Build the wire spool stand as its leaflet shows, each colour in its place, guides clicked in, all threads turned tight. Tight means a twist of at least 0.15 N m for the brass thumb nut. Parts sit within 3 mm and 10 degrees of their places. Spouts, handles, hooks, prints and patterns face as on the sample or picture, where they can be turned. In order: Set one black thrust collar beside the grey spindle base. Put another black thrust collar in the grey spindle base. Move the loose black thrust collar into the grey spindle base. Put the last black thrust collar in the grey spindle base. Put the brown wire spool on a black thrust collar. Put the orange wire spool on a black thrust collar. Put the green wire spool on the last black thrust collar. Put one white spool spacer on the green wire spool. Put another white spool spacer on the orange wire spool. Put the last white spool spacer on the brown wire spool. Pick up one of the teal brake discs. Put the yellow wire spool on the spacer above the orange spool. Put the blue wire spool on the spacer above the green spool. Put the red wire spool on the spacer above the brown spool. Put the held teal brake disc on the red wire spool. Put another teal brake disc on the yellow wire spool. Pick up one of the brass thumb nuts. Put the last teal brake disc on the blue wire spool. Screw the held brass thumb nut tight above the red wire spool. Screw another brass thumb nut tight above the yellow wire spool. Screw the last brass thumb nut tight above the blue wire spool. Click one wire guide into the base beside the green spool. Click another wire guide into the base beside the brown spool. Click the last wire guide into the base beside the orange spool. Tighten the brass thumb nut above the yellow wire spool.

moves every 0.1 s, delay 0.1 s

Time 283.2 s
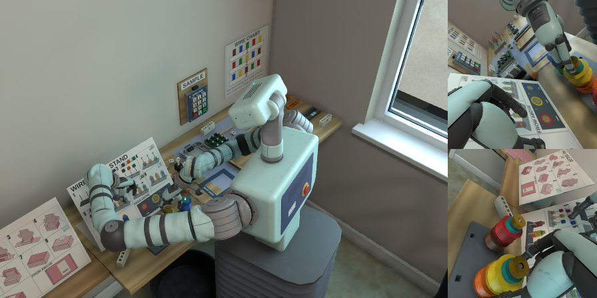C542 R450833534500600500404500471031t512511605i512573606m506536563e520806594 L412818534500600500440500420022t513485605i513437605m505463562e423767451

hold
R502499503i500495500
R503499507i501494500
R505499510
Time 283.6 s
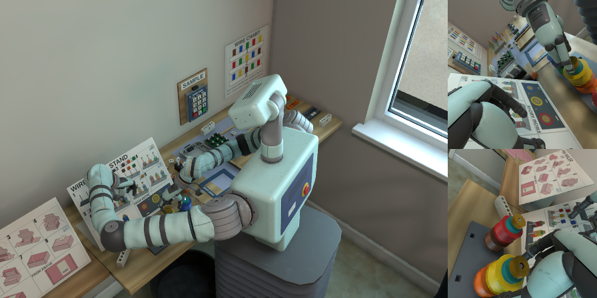C542 R450834535500600500404500471031t512511605i512572605m506536563e521806595 L411818534500600500440500420022t513485605i513437605m505463562e423767451

R507499511i501493500
R510499509i501491501
R514498506
R516498501i502492500
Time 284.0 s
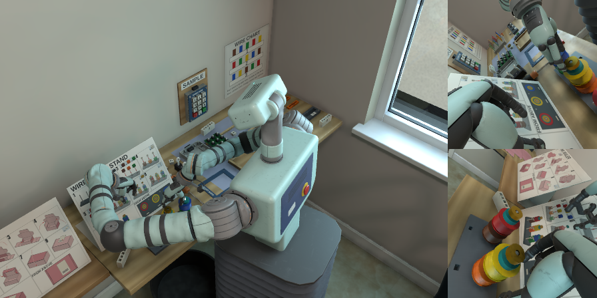C542 R452834539500600500404500472029t512511605i512569605m506536563e525806599 L411818534500600500440500420022t513485605i513437605m505463562e423767451

R514499494
R510499488i501498500
R505499486i500502500
R499499486i500504500
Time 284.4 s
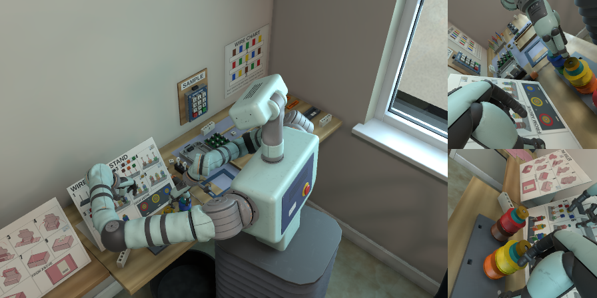C542 R457834536500600500404500471026t512511605i513563605m506536563e526808597 L412818534500600500440500420022t513485605i513437605m505463562e423767451

R494499488i500505500
R491499491i499507501
R488498496i499508501
R487498501
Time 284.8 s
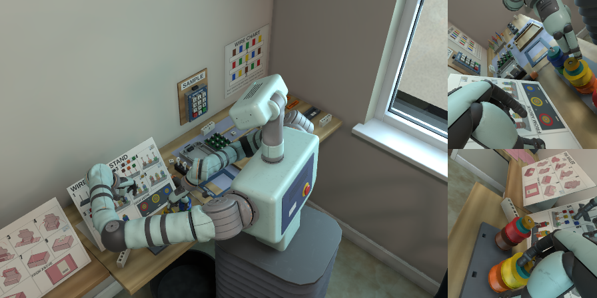C542 R454834531500600500404500471027t512511605i514564606m506536563e521808593 L412818534500600500440500420022t513485605i513437605m505463562e423767451

R489499507i498506500
R493499511i498504499
R498498513i498500499
R501498513i499498499
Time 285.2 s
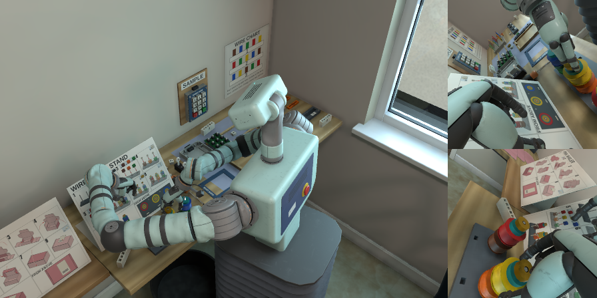C542 R450834533501600500404501471031t512511605i512573605m506536563e521806595 L411819534500600500440500420022t513485605i513437605m505463562e423767451

R504499511i500496500
R508499510i500495500
R511498508i501494500
R511498507i501493500
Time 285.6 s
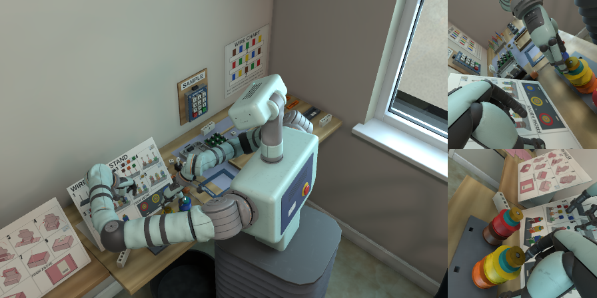C542 R452834538500600500404500471031t512511605i511573605m506536563e524806598 L411818534500600500440500420022t513485605i513437605m505463562e423767451

R507498507i502493500
R499499505500496500500i501495500
R487500503500489500500i500500501
R481499498500484500500t500504500i500497501
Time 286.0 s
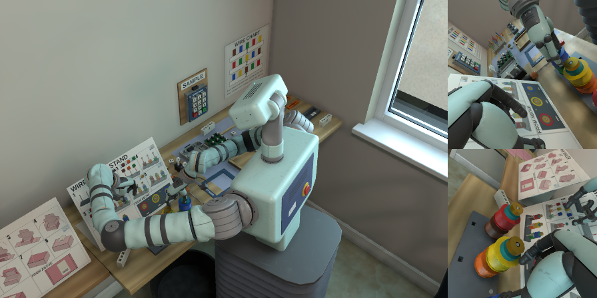C542 R452834541500600500406500467027t512511605i513565605m506536563e524804600 L412818534500600500440500420022t513485605i513437605m505463562e423767451

R483498491500482500500i500497500
R490498485500482501500t500504500
R498498481499482501500t500504499i500495499m500500499
R503498484499486500500t500501500i500499500m499500500
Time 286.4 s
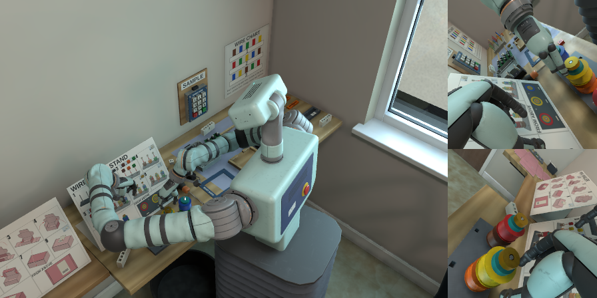C542 R446834536500600500418500442022t512515605i513563605m506536563e517800599 L411819534500600500440500420022t513485605i513437605m505463562e423767451

R503498493500493500500i500501500
hold
hold
hold
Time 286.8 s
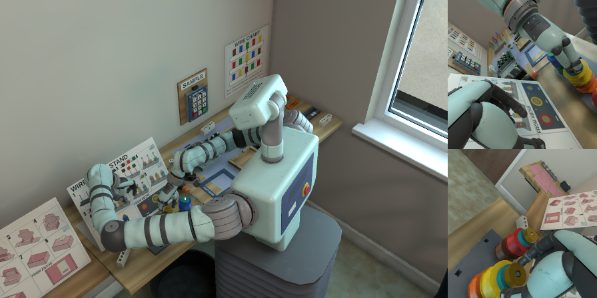C542 R446834533500600500424500435022t512515605i513563605m505536562e516800598 L412818534500600500440500420022t513485605i513437605m505463562e423767451

R501499499t500501500
R500499499500497500500
R501499499500479500500
R501498500500460500500
R501498501500452500500e480484493
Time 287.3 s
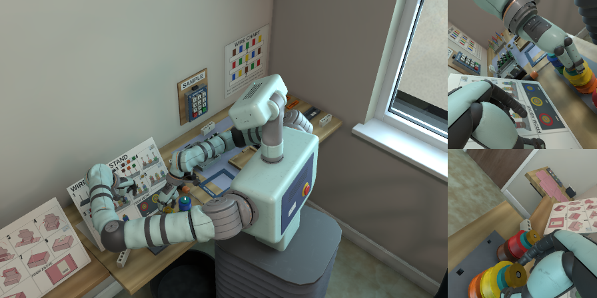C542 R446834533500600501441501419021t513516605i513563605m505536562e513795599 L412818534500600500440500420022t513485605i513437605m505463562e423767451

R501498500500450500500
R501498499500450500500
R501498499500450500500
R501498500500450500500
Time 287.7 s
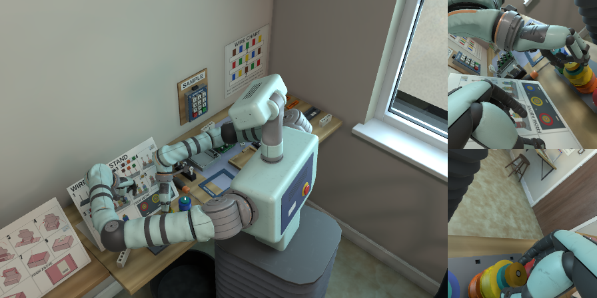C542 R446834533500600500513500401021t513516605i513563605m505536562e501789590 L411818534500600500440500420022t513485605i513437605m505463562e423767451

R502498500500453500500
R502498500500471500500
hold
hold
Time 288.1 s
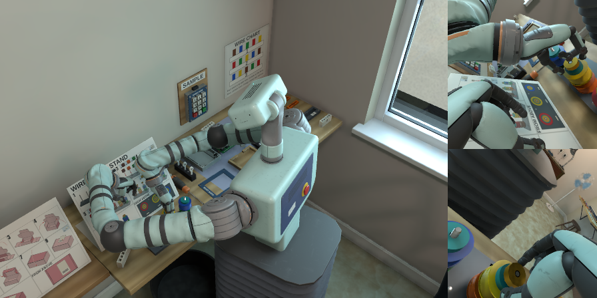C542 R446834533500600499562499422021t513516605i513563605m505536562e494784580 L411818534500600500440500420022t513485605i513437605m505463562e423767451

Rt500503500i500498500
Rt500506500i500496500
Ri500496500
Rt500505500i500496500
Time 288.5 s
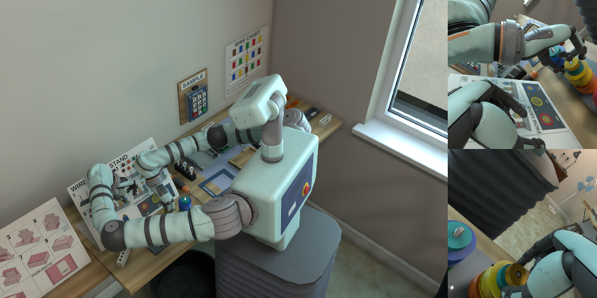C542 R446834533500600500562500422016t513520605i513561605m505536562e494783580 L412818534500600500440500420022t513485605i513437605m505463562e423767451

Ri500496500
Rt500502499i500499500
Rt500506498i500495499m501500499
Rt501511497i501491498m501500497
R502498500500503500500t501511497i501490497
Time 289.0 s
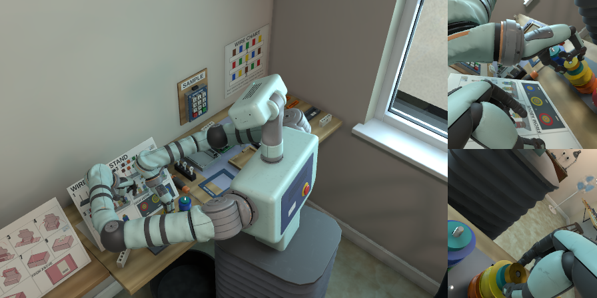C542 R446834533500600500562500422013t513522604i513559605m505536561e494784580 L412818534500600500440500420022t513485605i513437605m505463562e423767451

R502498500500519500500t501511497i501489497m500500497
R502499500500536500500i501490498m500500497 L502498500
R502498501500544500500
R502498500499545501500m500500497
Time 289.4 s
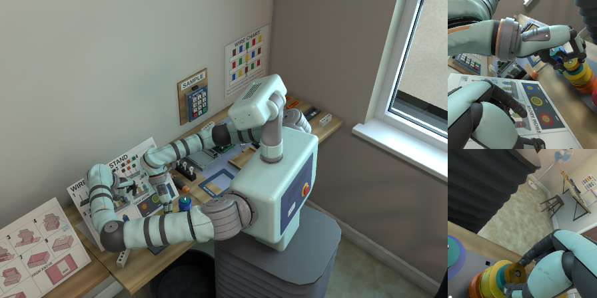C542 R446834533500600501521501402012t512522604i513558605m506536557e501788590 L412818534500600500440500420022t513485605i513437605m505463562e423767451

R502498500499545501500e526516523
R501498500500545500500
R501499500500546500500m500500498
R501499499499546500500e517513508
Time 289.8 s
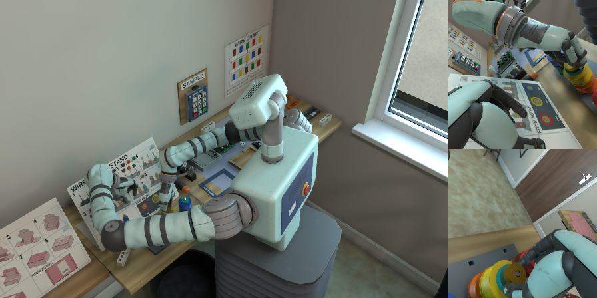C542 R446834533500600501453501412012t512522604i513558605m506536555e512793600 L412818534500600500440500420022t513485605i513437605m505463562e423767451

R501498499499545500500
R501498500500545500500m500501499e509518491
R501499500501545500500
R501499500501546501500
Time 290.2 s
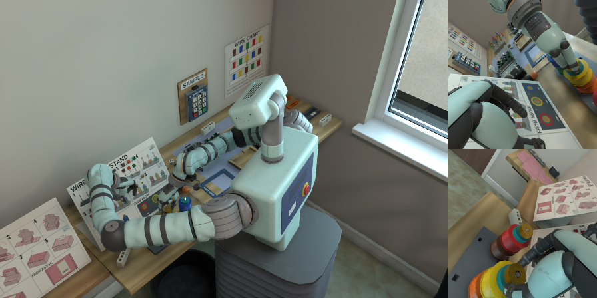C542 R446834533501600500408501462013t512522604i513558605m506537553e516801597 L412818534500600500440500420022t513485605i513437605m505463562e423767451

R501498499501546501500
R500498500501546500500
R500499500501546500500
R501499500501543500500t502509498i501494498
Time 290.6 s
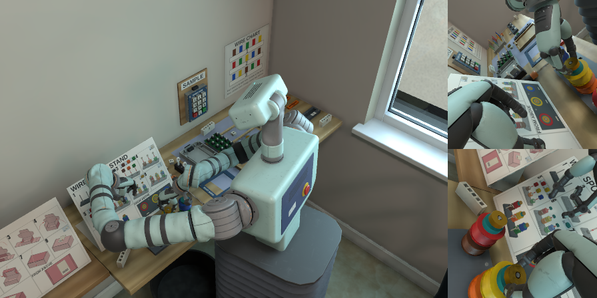C542 R446834533500600499405500531013t511522604i513557605m506537553e516812579 L412818534500600500440500420022t513485605i513437605m505463562e423767451

R501498500501525500500t501503500i500498500
R501499500502503499500t501500500i500501500
R501499501502479499500t501499500i500502500
R501499502501460500500t501498500i500502500
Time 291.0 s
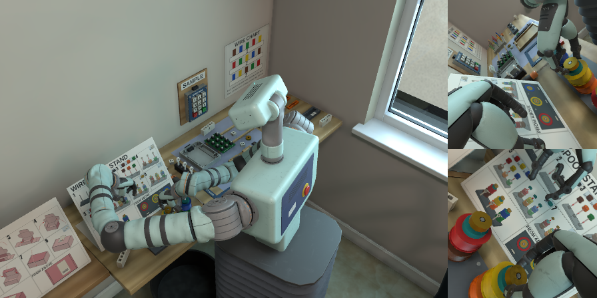C542 R446834532500600500408500538015t511520604i513559605m506537553e517813576 L412818534500600500440500420022t513485605i513437605m505463562e423767451

R502499502500453500500t500498500i500503500
R502499501500451499500t500497500i500503500
R501498500500450499500m500500501
R501498500499454500500m500499505
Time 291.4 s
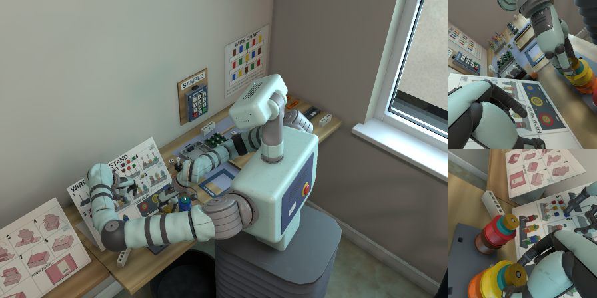C542 R446834533500600501406501466020t512517604i513562605m506537553e515801596 L412818534500600500440500420022t513485605i513437605m505463562e423767451

R500498501499472500500m500500505
R500497501499490500500t501499500m500500505
Rm500500505
hold
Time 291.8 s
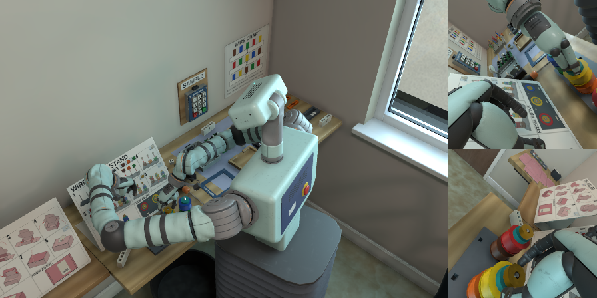C542 R446834533500600500417500444021t512516604i513562605m506537560e515797600 L412818534500600500440500420022t513485605i513437605m505463562e423767451

Rt500503500i500498500
Rt500505500i500495500
Rt500505500
Rt500504500i500495500
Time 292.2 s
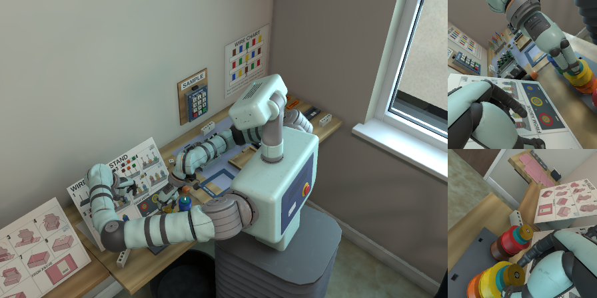C542 R446834533500600500417500444015t513520604i513558605m506537562e515797600 L412818534500600500440500420022t513485605i513437605m505463562e423767451

Rt500499500i500495500
Rt500501500i500499500
Rt501506499i501495499m500500499
Rt501511498i501492498m500500497
R502499500500503500500t501512497i501490497
R502499500500519500500t500512497i501489497m500500497
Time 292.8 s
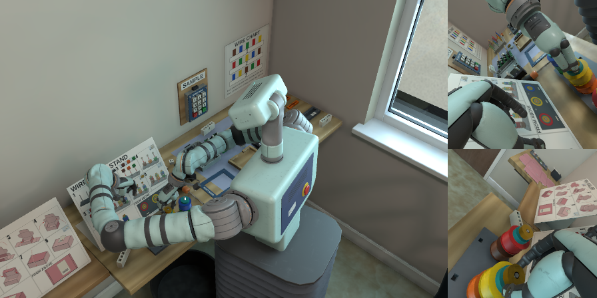C542 R446834533500600500417500445013t513521604i513557605m506537560e515797600 L412818534500600500440500420022t513485605i513437605m505463562e423767451

R501499500500536500500t501511497m500500497
R501499500500544500500
R501499500500546500500m500500497
R501499500501546500500
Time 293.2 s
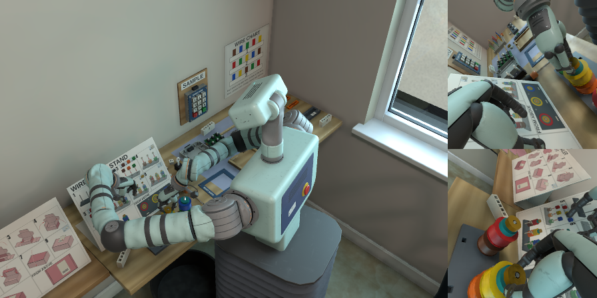C542 R446834533501600499400501495012t511521604i513556605m506537557e515806589 L412818534500600500440500420022t513485605i513437605m505463562e423767451

R501499500501542500500t503509498i501492498
R502498500501525501500t502503500i500497500m500500501
R502498499501504501500t502500500i500501500
R501499499501481500500t503498500i500502500
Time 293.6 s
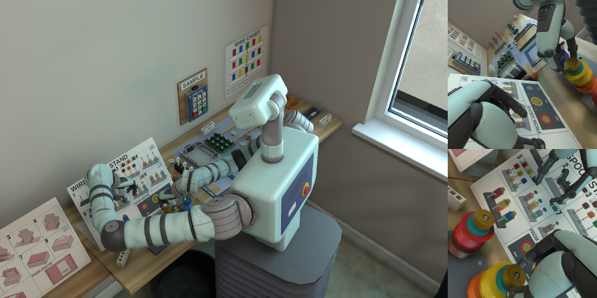C542 R446834533500600500409500541013t508521604i513557606m506537556e516812577 L412818534500600500440500420022t513485605i513437605m505463562e423767451

R501499500500463500500t502498500i500502500
R501499501500456500500t501498500i500502500
R502498501500455500500t500497500i500503500
R502498500499455499500t501497500i500503500m500500501
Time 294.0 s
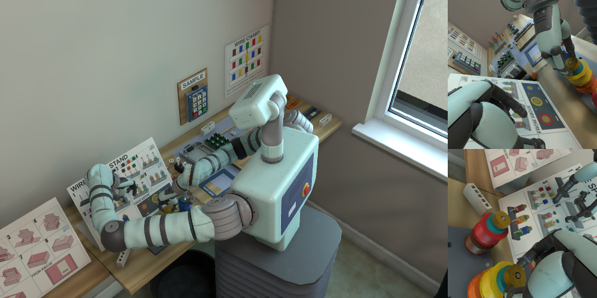C542 R446834533500600501401500489017t510518604i513559605m506537556e515802595 L412818534500600500440500420022t513485605i513437605m505463562e423767451

R501498500499454499500m500500503
R501498500499454500500t502499501m500500504
R500498501499458500500i500501500m500500504
R500498501499474500500
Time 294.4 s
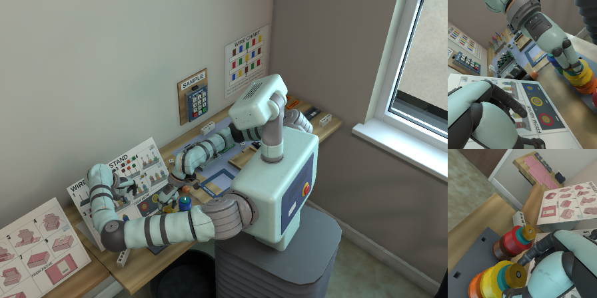C542 R446834533500600501430501429021t511516605i513562606m506537560e512791602 L412818534500600500440500420022t513485605i513437605m505463562e423767451

Rt501500500m499500502
hold
Rm500500501
hold
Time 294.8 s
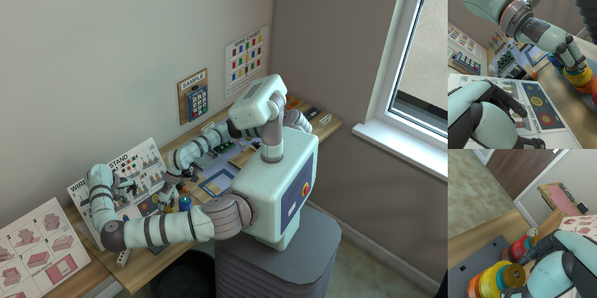C542 R446834533500600500441500419021t512516605i513563606m505536562e511790602 L412818534500600500440500420022t513485605i513437605m505463562e423767451

R502498500
Rt500504500i500496500
Rt500506500i500494500
Rt500506500i500494500
Rt500505500i500494500
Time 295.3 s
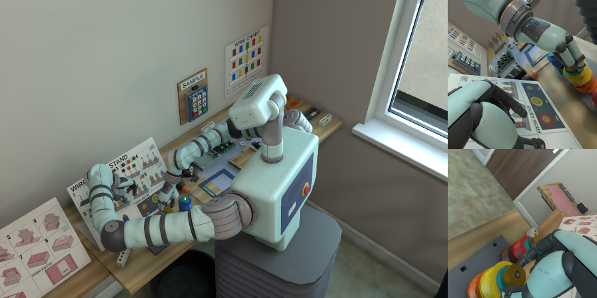C542 R446834533500600500441500419015t512520605i513559606m505536562e511790602 L412818534500600500440500420022t513485605i513437605m505463562e423767451

Rt501506499i501493499
Rt502518494i503481493m500500498
Rt503530487i505470486m500500497
Rt504533485i505467484
R502498500500501500500t505533485m500500497
R502498499500507501500i505468484
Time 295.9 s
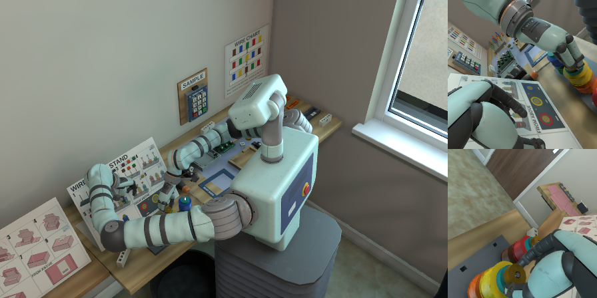C542 R446834533500600500441500419011t512523604i514556605m506537560e512790602 L412818534500600500440500420022t513485605i513437605m505463562e423767451

R501498499500513501500m500500497
R501498499500516500500
R501498500500517500500e504509497
R501498500500518500500t509533485m500500498
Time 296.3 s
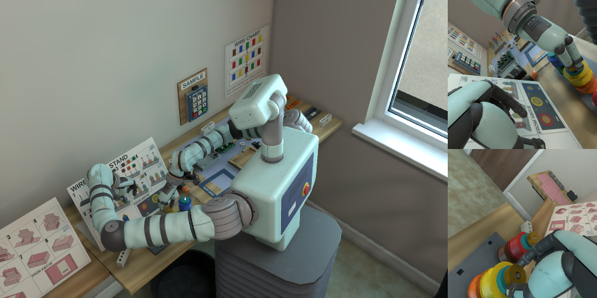C542 R446834533500600500427500432011t508523604i514556605m506537556e513793602 L412818534500600500440500420022t513485605i513437605m505463562e423767451

R501498500500518500500
R501498500500517500500
R501498500500517500500t512533484m500501498
R501498500500517500500
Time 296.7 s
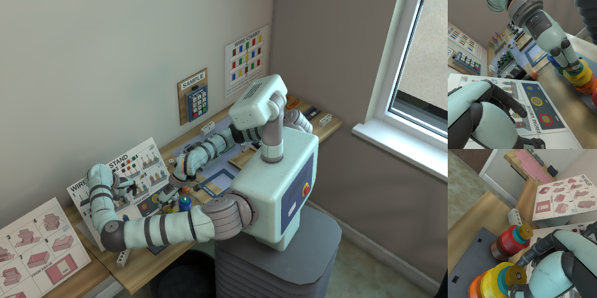C542 R446834532500600500411500454011t507523604i514556605m506537555e514796600 L412818534500600500440500420022t513485605i513437605m505463562e423767451

R501498500500517500500
R502498499500517500500
R502498498501516500500t513533485
R502498497501510500500
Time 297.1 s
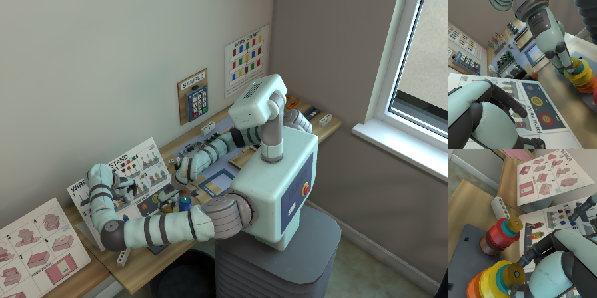C542 R446834533500600500402500478010t506524603i514556605m506538553e514800596 L412818535500600500440500420022t513485605i513437605m505463562e423767451

R502498497500504500500t515532485
hold
Rt517533485i505469485
R501498500500500500500
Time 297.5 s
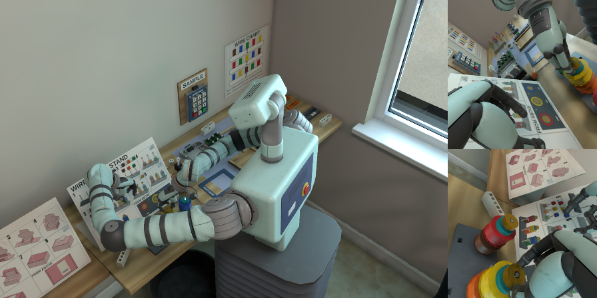C542 R446834533500600500401500484010t506524603i514555605m506538553e514800595 L412818534500600500440500420022t513485605i513437605m505463562e423767451

hold
hold
Rt514533484i506472486
hold
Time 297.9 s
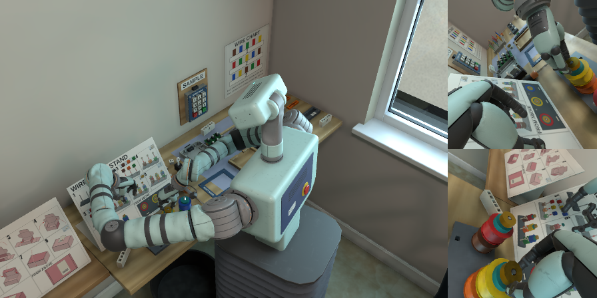C542 R446834535500600500401500485008t511525604i513553605m506538553e514800596 L412818535500600499440499420022t513485605i513437605m505463562e423767451

hold
hold
R502498493t507519493i503484494
Rt501502500i500498500
Rt500499500i500501500
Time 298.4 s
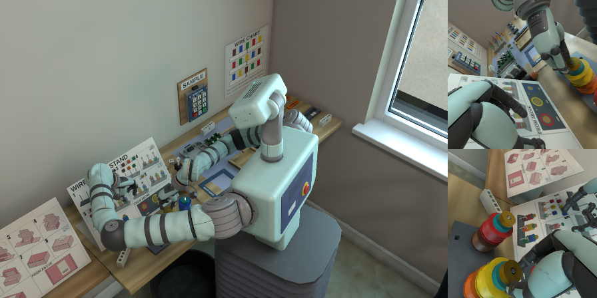C542 R446834534500600500401500485010t510524604i513555605m506538553e514800596 L412818535500600499440499420022t513485605i513437605m505463562e423767451

Rt501499500i500501500
R502499496t502499499i500501499
Rt503500499
Rt503494500i501506500m500499503
